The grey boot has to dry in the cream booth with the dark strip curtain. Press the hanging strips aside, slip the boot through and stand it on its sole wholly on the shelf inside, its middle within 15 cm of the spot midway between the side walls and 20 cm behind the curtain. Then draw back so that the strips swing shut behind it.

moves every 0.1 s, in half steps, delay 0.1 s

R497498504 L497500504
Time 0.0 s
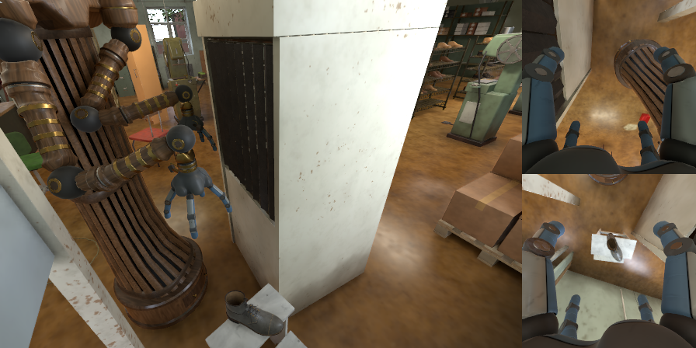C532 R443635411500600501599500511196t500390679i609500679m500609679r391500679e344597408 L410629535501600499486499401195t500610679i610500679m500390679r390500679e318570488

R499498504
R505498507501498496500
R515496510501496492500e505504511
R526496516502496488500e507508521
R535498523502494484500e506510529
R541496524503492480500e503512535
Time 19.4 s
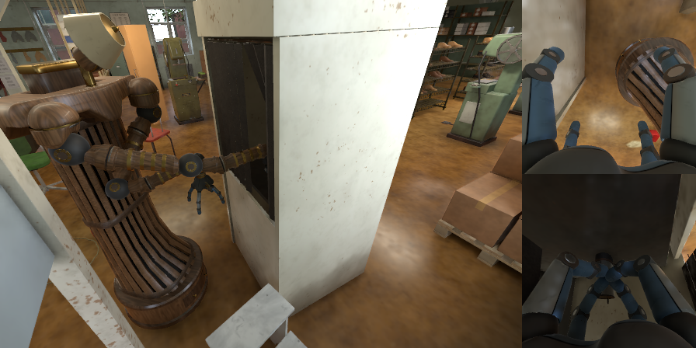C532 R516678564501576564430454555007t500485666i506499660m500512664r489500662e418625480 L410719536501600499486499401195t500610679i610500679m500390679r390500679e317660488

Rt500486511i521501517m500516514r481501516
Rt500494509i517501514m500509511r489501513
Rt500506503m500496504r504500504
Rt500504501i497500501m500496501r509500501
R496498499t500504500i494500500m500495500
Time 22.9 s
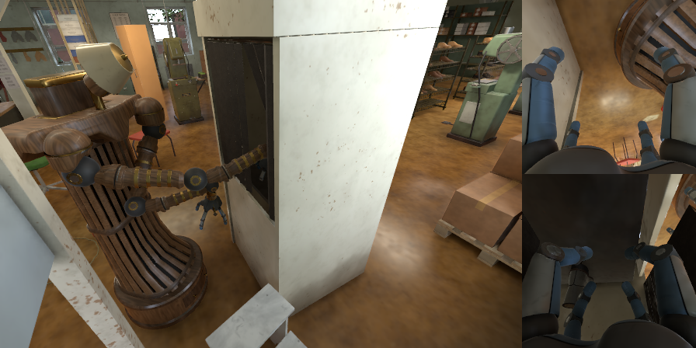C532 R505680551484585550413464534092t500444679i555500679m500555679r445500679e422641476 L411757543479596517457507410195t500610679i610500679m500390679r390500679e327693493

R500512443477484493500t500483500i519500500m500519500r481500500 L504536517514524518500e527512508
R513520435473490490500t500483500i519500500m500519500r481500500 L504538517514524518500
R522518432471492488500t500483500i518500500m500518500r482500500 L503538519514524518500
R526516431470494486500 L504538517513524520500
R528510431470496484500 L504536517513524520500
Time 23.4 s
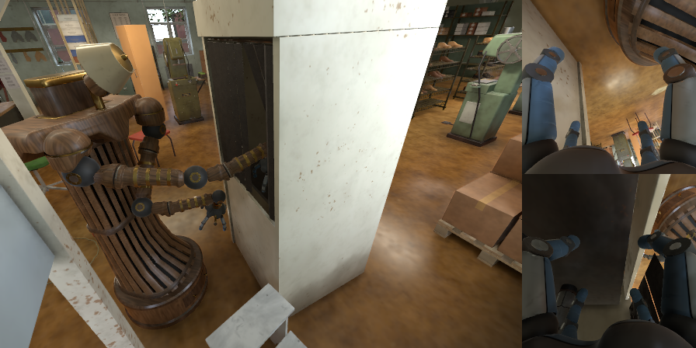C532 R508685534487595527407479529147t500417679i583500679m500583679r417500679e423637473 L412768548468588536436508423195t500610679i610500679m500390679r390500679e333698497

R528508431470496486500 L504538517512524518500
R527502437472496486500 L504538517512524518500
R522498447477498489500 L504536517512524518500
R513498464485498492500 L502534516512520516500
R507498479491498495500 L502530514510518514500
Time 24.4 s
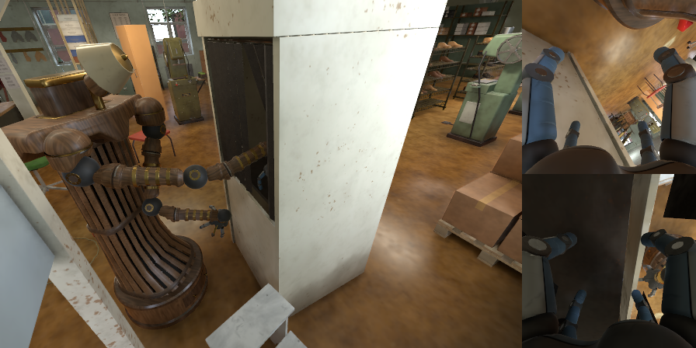C532 R517687514500600500404500529154t500413679i586500679m500587679r413500679e424634469 L413782555463571560415499448195t500610679i610500679m500390679r390500679e338708511

hold
hold
hold
R494498497
L498498500
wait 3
L501500496500500498500
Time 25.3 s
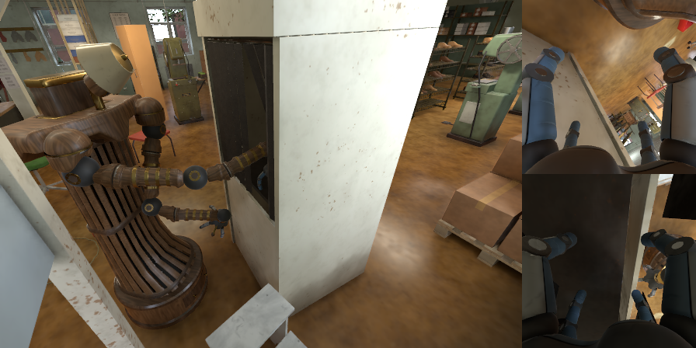C532 R517687514500600500404500529154t500413679i586500679m500587679r413500679e424634469 L413782555463571560415499448195t500610679i610500679m500390679r390500679e337708510

L508500489499500492500
L520500477496500483500e496506512
L530500460493498477500e493514523
L538500445490498470500e490518531
L543500427485500465500e487518534
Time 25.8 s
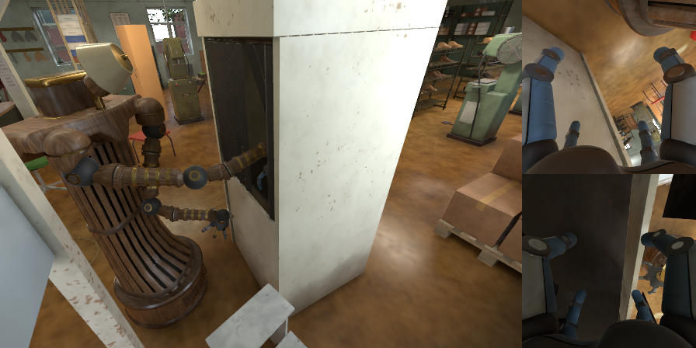C532 R517687514500600500404500529154t500413679i586500679m500587679r413500679e424634469 L419782548473577557416510447195t500610679i610500679m500390679r390500679e336710513

L544496407479500463500e484520540
L538490388475500464500e486522544
L530486375471502465500e489522549
L516480363466502469500e489522551
L498476356464502473500e493520549
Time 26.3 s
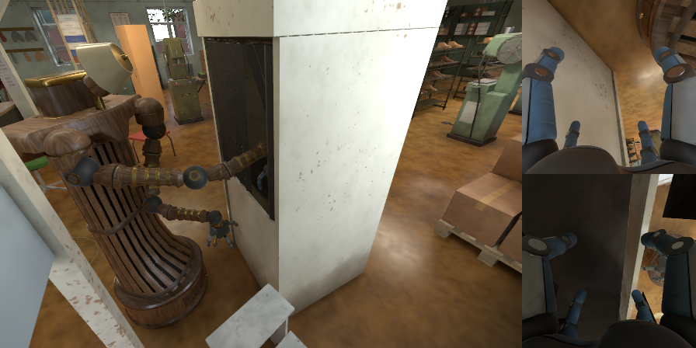C532 R517687514500600500404500529154t500413679i586500679m500587679r413500679e424634469 L430781519501592539422525443195t500610679i610500679m500390679r390500679e331715524

L484474358463502478500e497518548
L469474366464504487500e502516545
L457474379467506493500e503514539
L454476398470504496500e503512533
L457480421476504499500e504510527
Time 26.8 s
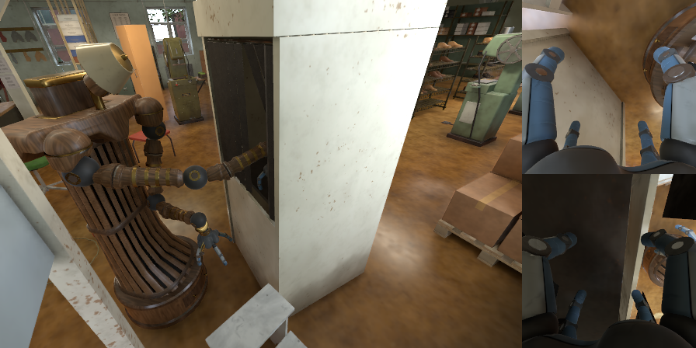C532 R517687514500600500404500529154t500413679i586500679m500587679r413500679e424634469 L424774481516598509424518438195t500610679i610500679m500390679r390500679e330720536

L466486445484504500500e505506519
L478492471490502501500e505502509
L492496489e504500503
hold
hold
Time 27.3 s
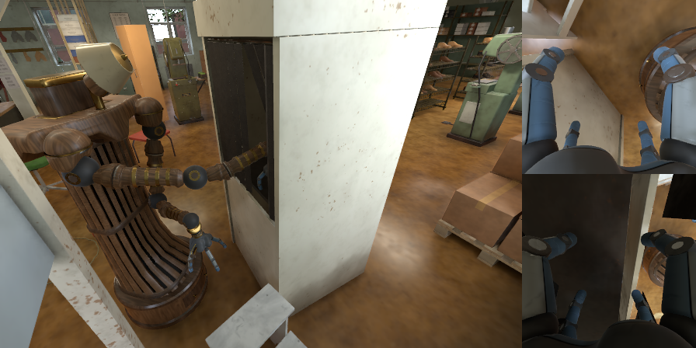C532 R517687514500600500404500529154t500413679i586500679m500587679r413500679e424634469 L418771471516599498423512438195t500610679i610500679m500390679r390500679e331721541

L498500502
L498498502t500497500i497500500m500503500r503500500
L503496505500500498500t500492500i491500500m500509500r509500500
L511490510501496494500t500488500i488500500m500512500r512500500
L525480524504492486500t500490500i489500500m500511500r511500500
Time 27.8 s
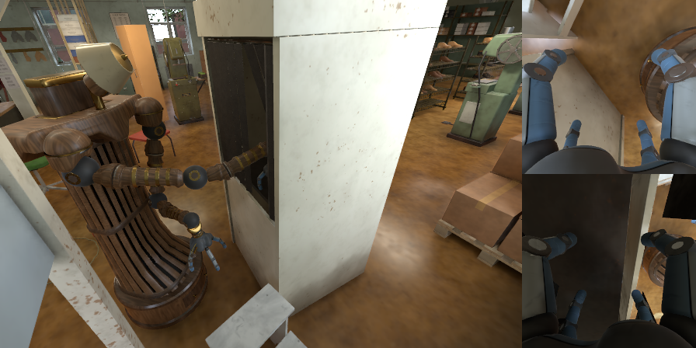C532 R517687514500600500404500529154t500413679i586500679m500587679r413500679e424634469 L419771471517599499423513437188t500604679i603500679m500397679r397500679e331721541

L539468536507488479500t500492500i489500500m500511500r511500500
L548458545508486473500t500495500i489500500m500511500r511500500
L551448550509484469500t500495500i489500500m500511500r511500500e521510533
L551442556511482467500t500494500i489500500m500511500r511500500e525510536
L548438557511482467500t500492500i489500500m500511500r511500500e523508534
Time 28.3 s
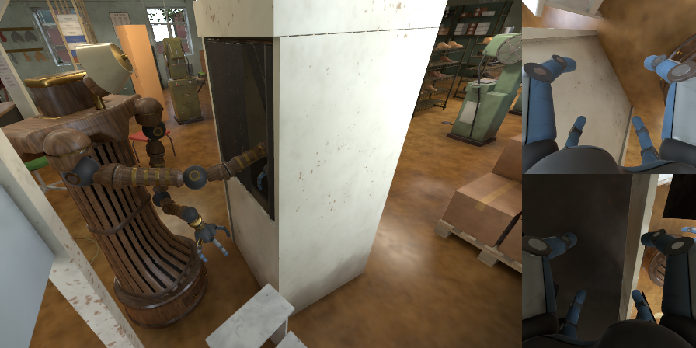C532 R517687514500600500404500529154t500413679i586500679m500587679r413500679e424634469 L432760483539592508437533430158t500592679i586500679m500414679r414500679e334723548

L544434557510484469500t500492500i489500500m500511500r511500500e502502514
L542430561510482469500t500491500i488500500m500512500r512500500e482498497
L536426560511482467500t500491500i488500500m500512500r512500500e486500500
L532424559511482467500t500491500i490500500m500510500r510500500
L528420561511482467500t500491500i495500500m500505500r505500500
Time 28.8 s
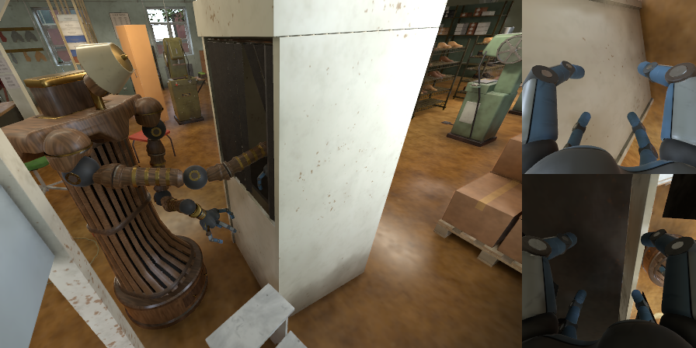C532 R517687514500600500404500529154t500413679i586500679m500587679r413500679e424634469 L445740500561575524462555425128t500578679i569500679m500431679r431500679e334724552

L523418562511482467500t500491500i497500500m500503500r503500500
L518416559510484469500t500496500i499500500m500501500r501500500
L514414559512484469500t500493499i486500498m500514498r514500498
L508414558510482469500t500498500i499500500m500501500r501500500
L504414557510482469500t500495499i495500499m500505499r505500499
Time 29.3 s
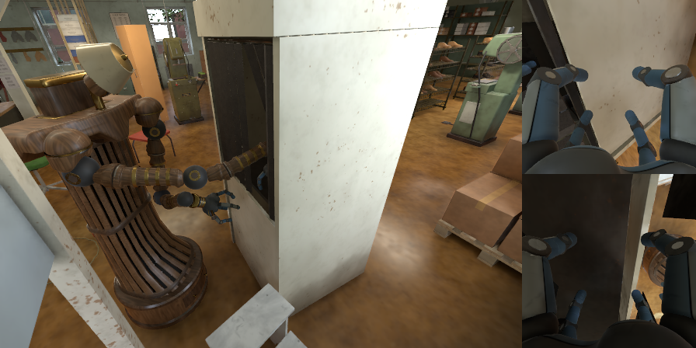C532 R517687514500600500404500529154t500413679i586500679m500587679r413500679e424634469 L451716517575553540492568427107t500567679i560500678m500440678r440500678e332724554

L500412555510484469500t500498501i506500501m500494501r494500501
L496410554510484469500t500498500
L490410553510482469500e498500502
L486410553510482469500i502500500m500498500e501500504
L481410550510484469500e510502512
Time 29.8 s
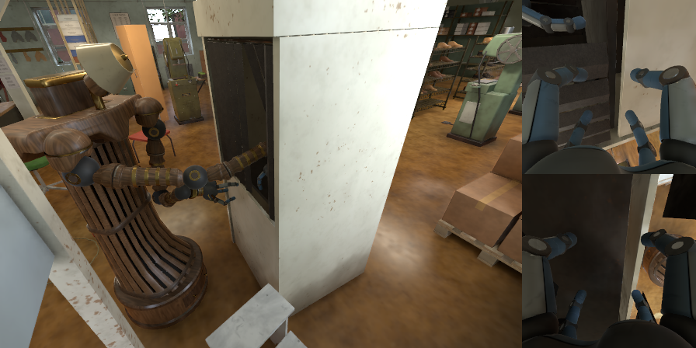C532 R517687514500600500404500529154t500413679i586500679m500587679r413500679e424634469 L451691533578527556522571434109t500564679i564500679m500436679r436500679e330724555

L477410549510484471500e510502512
L473410549510482471500e507502505
L469410546510482469500e506502503
L463412543510484469500
L460412543510484471500
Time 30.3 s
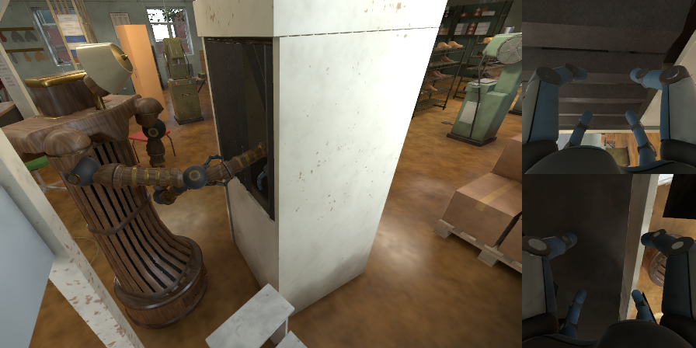C532 R517687514500600500404500529154t500413679i586500679m500587679r413500679e424634469 L444665547573501568551566445109t500564679i564500679m500436679r436500679e331724557

L458414536512484471500
L463414531512486471500
L478414515512492475500
L496414497513500482500
L515416480514508488500
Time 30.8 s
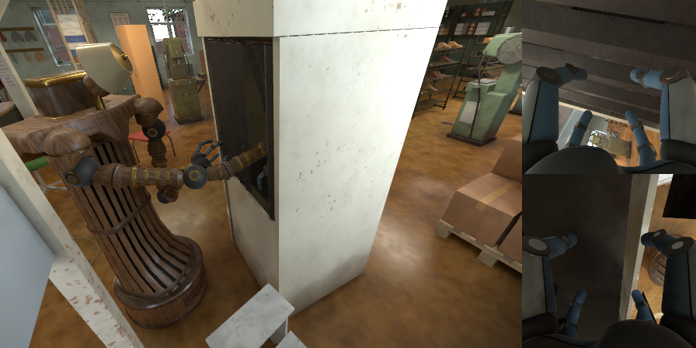C532 R517687514500600500404500529154t500413679i586500679m500587679r413500679e424634469 L436641554564478574570556456109t500564679i564500679m500435679r436500679e336725559

L529418468514514490500
L534416460513516492500
L535412454515518494500
R496498497 L535410451515520494500
L533412450515520492500
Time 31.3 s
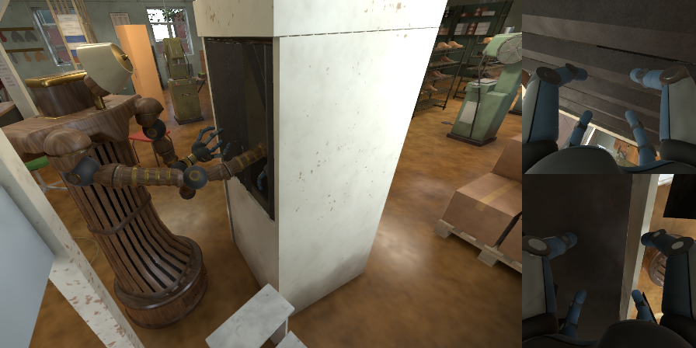C532 R517687514500600500404500529154t500413679i586500679m500587679r413500679e424634469 L446615543572464560568557453109t500564679i564500679m500435679r436500679e378720565

L530414448515520492500
L528414445517522494500
L528414443517522494500
L526414443517522492500e585448496
L524418443515520492500e579446497
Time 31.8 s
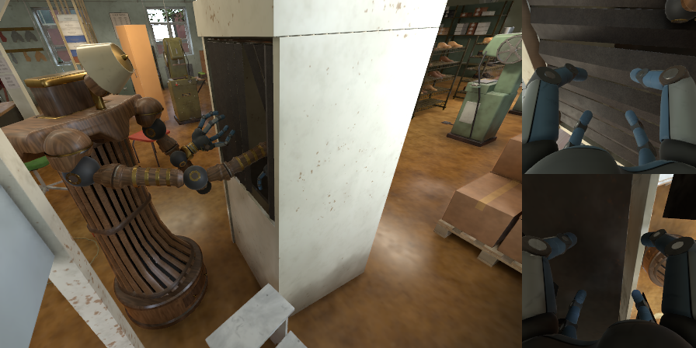C532 R517687514500600500404500529154t500413679i586500679m500587679r413500679e424635469 L454593529578453542563559449109t500564679i564500679m500435679r436500679e400710562

L524422447515520494500e569448496
L530436460512518498500
L538452477508514499500
L547466495504508503500
L553478510499504504500
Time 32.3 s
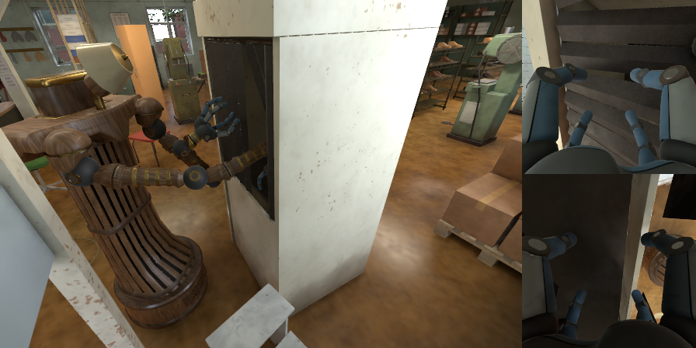C532 R517687514500600500404500529154t500413679i586500679m500587679r413500679e424635469 L463575519581447526558562447109t500564679i565500679m500435679r436500679e418696560

L557484514499502506500e523482522
L556486516497502506500e523480522
L556486518497502506500
L556486518497502508500
L556486516497502508500
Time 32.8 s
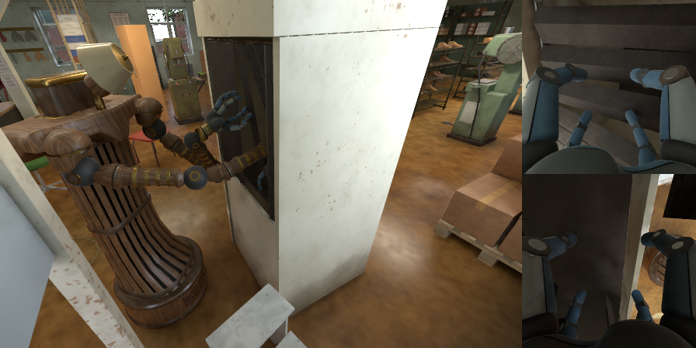C532 R517687514500600500404500529154t500413679i586500679m500587679r413500679e424635468 L480571523584452526554564444109t500564679i565500679m500435679r436500679e425690564

L554484516497502506500
L554484516497502506500e520478519
L554484516497502506500r499500500e521476519
L550484515499502506500
L543486512499502506500
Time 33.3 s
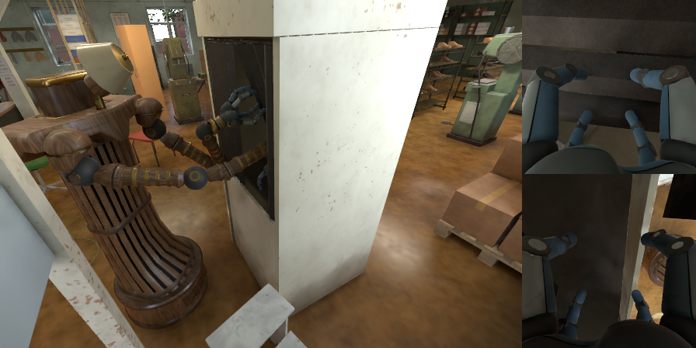C532 R517687514500600500404500529154t500413679i586500679m500587679r413500679e424635468 L496567528587458526549565442109t500564679i565500679m500435679r436500679e431683567

L529488508
L516494504500502502500
L506496503
hold
Lm499499500
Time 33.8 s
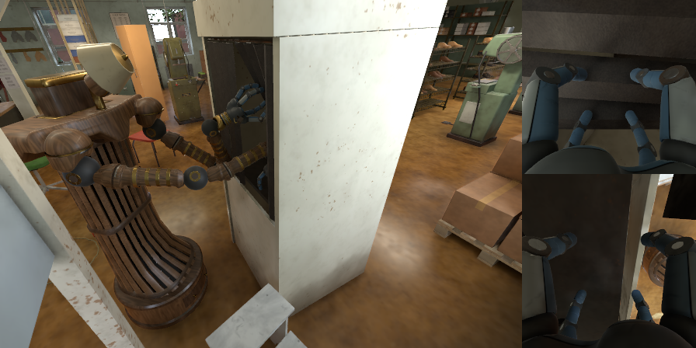C532 R517687514500600500404500529154t500413679i586500679m500587679r413500679e424635468 L502566530588460525547566441109t500564679i565500679m501436679r435500679e434680568

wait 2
R493500503502502500500
R490500511504504501500 Lm499498500
R482502530512506504500
R475504549519510507500 Li499500500m498498500
R471506562525512508500
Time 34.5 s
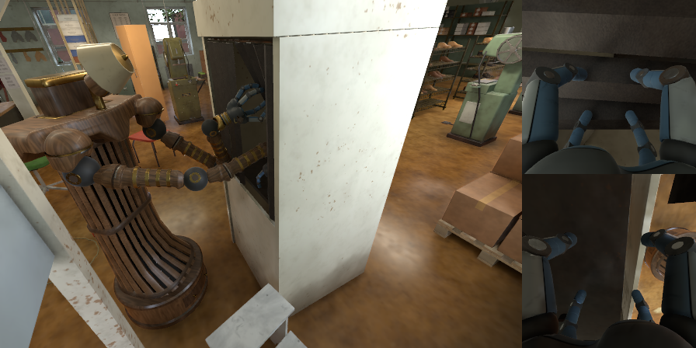C532 R515687519498600507405496532154t500413679i586500679m500587679r413500679e424636469 L502566530588460525547566441109t500564679i565500679m501436679r435500679e433680568

R470504570529514508500
R469498574531516510500
R471494575531516510500 Li498500500
R475490575533516511500
R477486574533516511500
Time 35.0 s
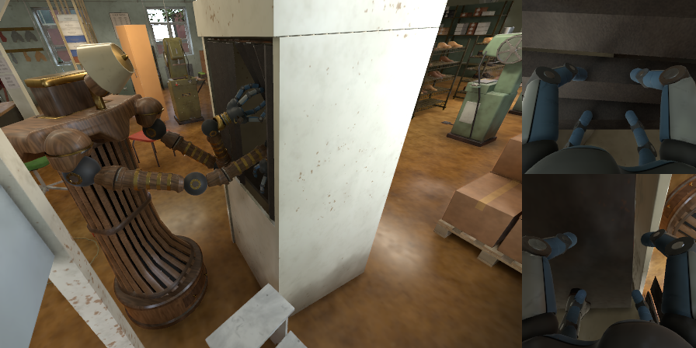C532 R507687541492594534412478542154t500413679i586500679m500587679r413500679e422644471 L502566530588460525547566441109t500564679i565500679m500436679r435500679e433680568

R482480570531516509500 Lm499498501
R484480570531516509500
R493480574531518509500
R503484575529520506500
R515486581526522502500 Li498499499
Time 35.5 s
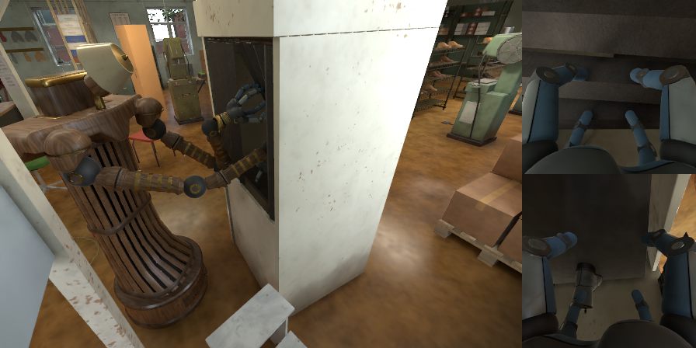C532 R505682562492579560422457546154t500413679i587500679m500587679r413500679e418652476 L502566530588460525547566441109t500564679i565500679m500435679r435500679e434680568

R524492584524524501500
R529494583524524499500
R529494579525524497500 Li499499500m499498500
R525496568523520497500
R517498561521516495500
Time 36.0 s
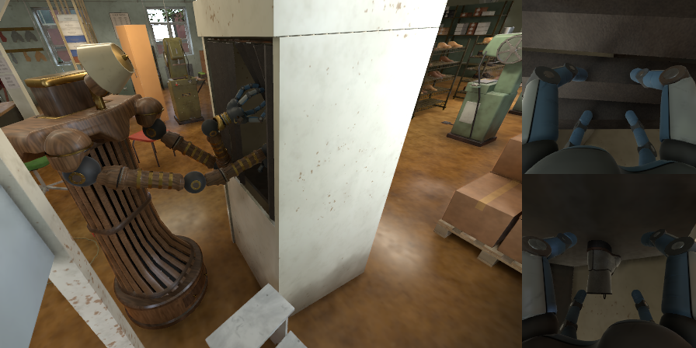C532 R513680586506564577433445550154t500413679i587500679m500587679r413500679e416652485 L502566530588460525547566441110t500564679i564500678m500435679r435500679e434680568

R512500554521512495500
R509502552519510495500
R507502550519510495500 Li499499501
R507502550521510495500
R506502545521510495500
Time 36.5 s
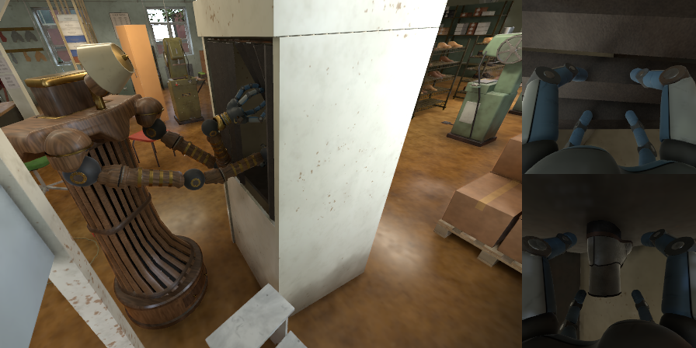C532 R517680601515548586437438546154t500413679i587500679m500587679r413500679e413652493 L502566530588460525547566441110t500564679i564500679m500435679r435500679e434680568

R505500537517508494500 Li500499500
R502500527513506496500
R500496514508504497500
R497498506
hold
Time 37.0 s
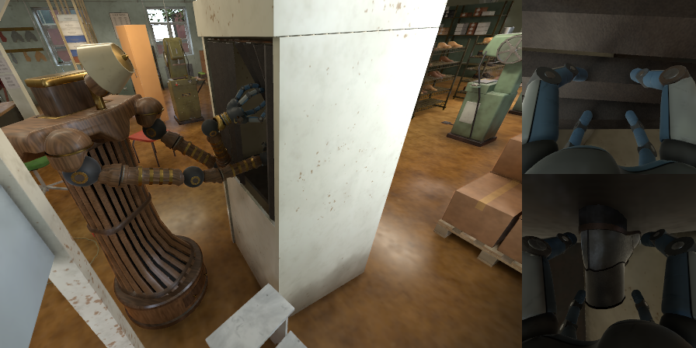C532 R519680610521537591437434541154t500413679i587500679m500587679r413500679e411652498 L502566530588460525547566441110t500564679i564500679m500435679r435500679e434680568

hold
hold
Lm500498500
R495496495
R493494493 Li501498500
hold
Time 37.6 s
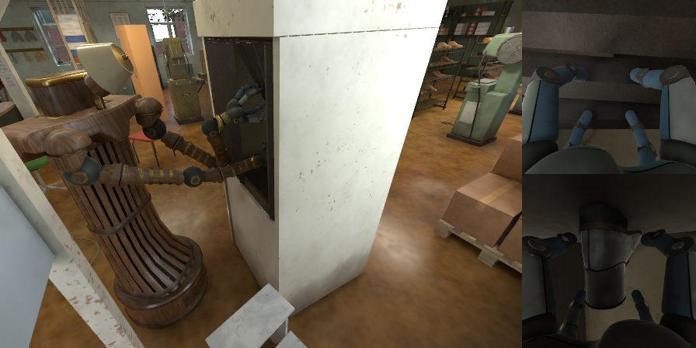C532 R519680610521537591437434541154t500413679i587500679m500587679r413500679e411652498 L502566530588460525547566441110t500564679i564500679m500435679r435500679e434680568

hold
hold
Rt500506500i496500500m500497500r504500500 Li500499500
Rt500512500i491500500m500491500r509500500
Rt500512500i489500500m500489500r511500500
Ri488500500m500489500r511500500
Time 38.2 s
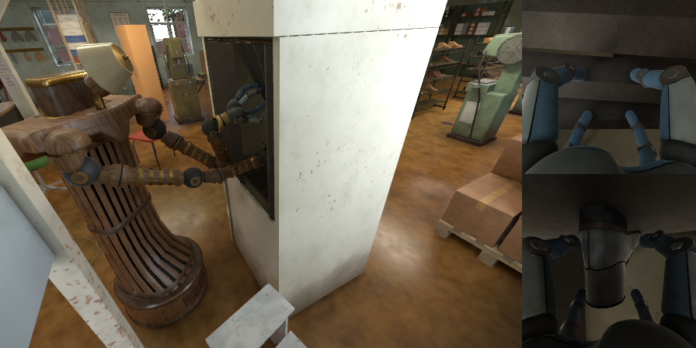C532 R519680610521537591437434541137t500423679i579500679m500580679r420500679e410653498 L502566530588460525547566441110t500564679i565499679m500435679r435500679e434680568

Rt500503500i488500500m500489500r511500500
Rt500503500i488500500m500488500r512500500 Li499500500
Rt500505500i488500500m500488500r512500500
Rt500494500i488500500m500488500r512500500
Ri488500500m500488500r512500500
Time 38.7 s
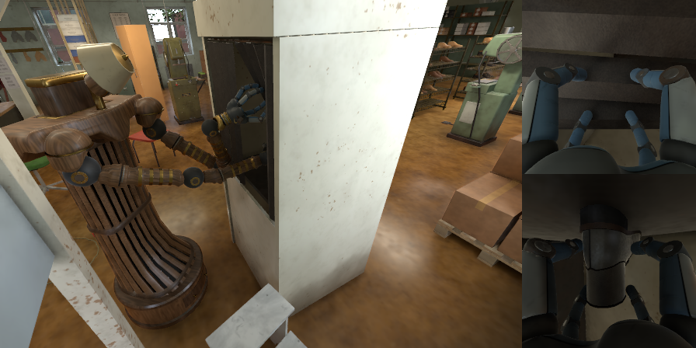C532 R519680610521537591437434541117t500428679i564500679m500565679r435500679e410653498 L502566530588460525547566441109t500564679i565500679m500435679r435500679e434680568

Ri488500500m500500499r500500499
Ri487500499m500501499r498501499
Ri487500499
Ri488500500
Ri489500500
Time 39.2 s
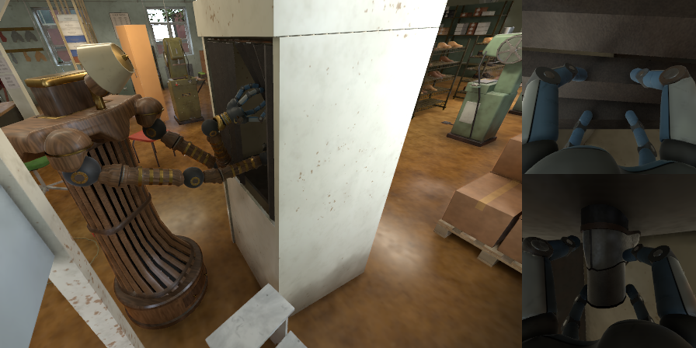C532 R519680610521537591437434541124t500420679i543500679m500563679r436500679e410653498 L502566530588460525547566441110t500564679i565500679m500435679r435500679e434680568

Ri489500500
Rt500502499i497500499m500498500r502500500
Rt500510499i490500495m500487498r514500498 Li499500500
Rt500517499i481500491m500477495r525501495
Rt500519498i476500488m500474493r529501493
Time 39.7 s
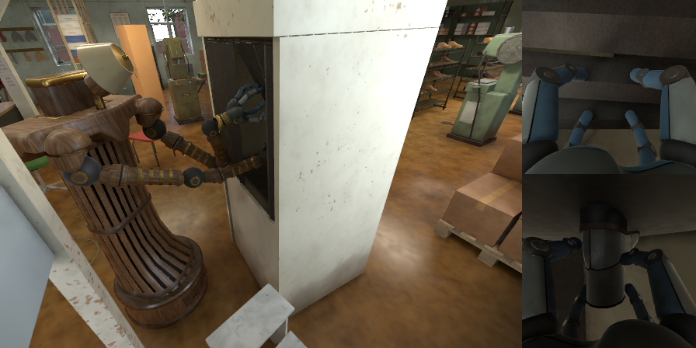C532 R519680610521537591437434541113t500426678i537500678m500558678r437499678e410653498 L502566530588460525547566441110t500564679i565500679m500435679r435500679e434680568

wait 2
Rt500511499m499479494
Ri477499489
hold
Ri479500490
hold
R497498495
R495494491
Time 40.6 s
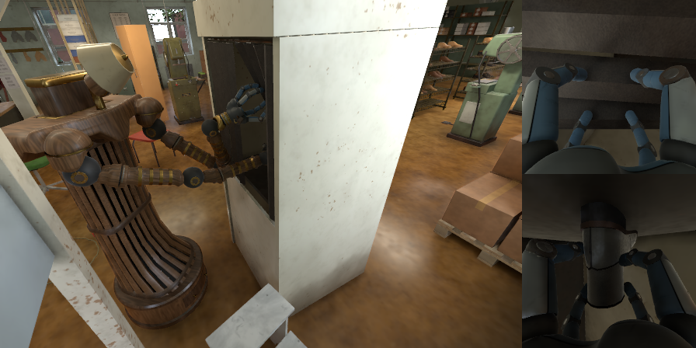C532 R519680610521537591437435541101t500434678i535500677m501554677r443498677e410653498 L502566530588460525547566441110t500564679i565500679m500435679r435500679e433680568

R492490485500504500500
R485486476500506500500e492548473
R479486463502508500500
R473488452502512500500m498483495
R468492445502514500500 Li499500500m499498501
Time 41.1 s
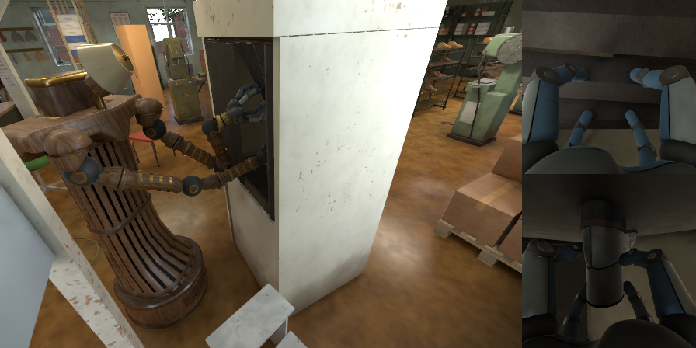C532 R517678604525537589439435545097t500435678i536499677m502551677r443496677e407664492 L502566530588460525547566441110t500564679i565500679m500435679r435500679e434680568

R468492443504514501500
R468494441504514499500
R468496443502514498500 Li499500500
R468496443502514500500
R471496445502512500500
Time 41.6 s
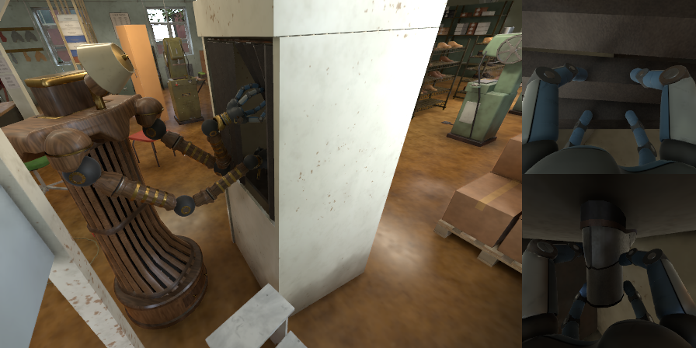C532 R509678589538537585446435553095t500435678i536499677m503550677r443496677e396686480 L502566530588460525547566441110t500564679i565500679m500435679r435500679e433680568

R475500452502510498500
R481502461504508499500 Lm499498500
R487506478
R494508489502502500500
R497508495 Lm500498500
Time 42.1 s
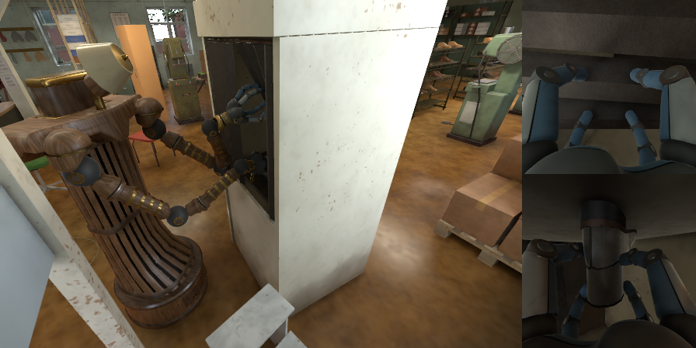C532 R504679577546536581451434557095t500435678i536499677m503550677r443496677e388696475 L502566530588460525547566441110t500564679i564500679m500435679r435500679e433680568

Rr521504495
hold
Li499499500m500498500
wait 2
R498496498500500500500 Li499499500
hold
R498498500 Li499499500
hold
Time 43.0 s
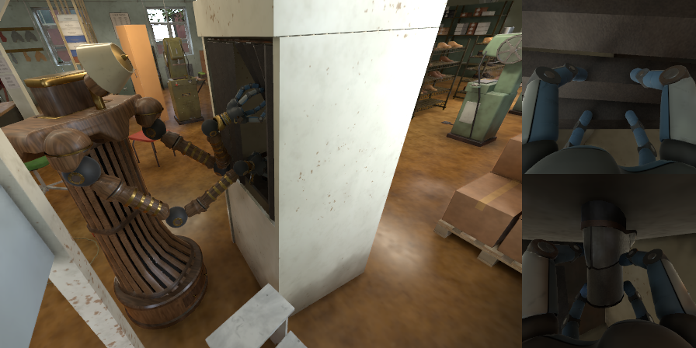C532 R503679577546536581451434557095t500436678i536500677m503550677r443496677e387697474 L502566530588460525547566441110t500564679i565500679m500435679r435500679e433680568

R496496497
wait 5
Li499499500
hold
Lm499499500
Rt500503500i487500494m497491497r515504497
Rt500493501i514500502m497509502r497504501
Rt500484501i540500502m497527502r479504502
Rt500483500i545500501m497531501r474504501
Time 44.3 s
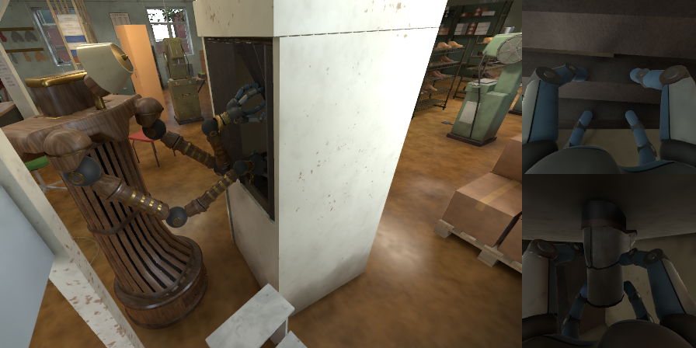C532 R503679577546536581451434557098t500435678i538500678m503552677r443496677e387697474 L502566530588460525547566441110t500564679i565500679m500435679r435500679e433680568

Rt500488500m498528500r476502500
Rm500512500r489500500
Rm500503500r497500500
hold
Rr501500500
